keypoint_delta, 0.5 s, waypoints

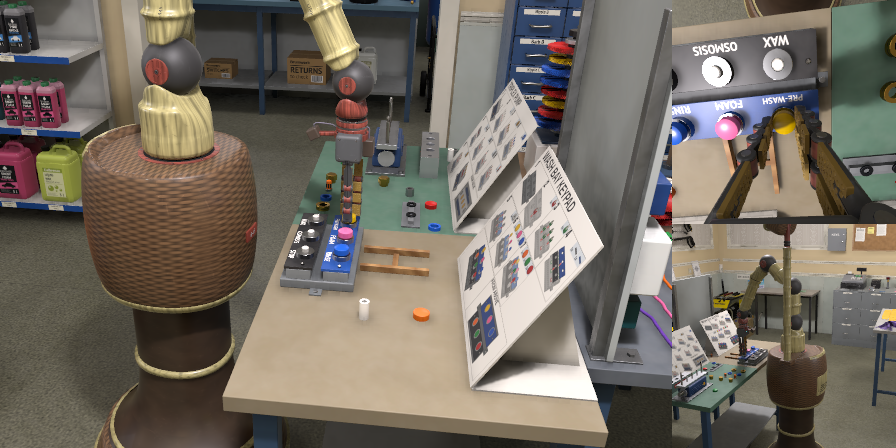R 40 595 1310, 0 100 0, 18 0 98, 28. Base. Camera 1498, 1 43 90, 100 -2 0

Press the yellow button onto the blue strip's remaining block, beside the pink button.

R502498500505500526495500473 B500500500
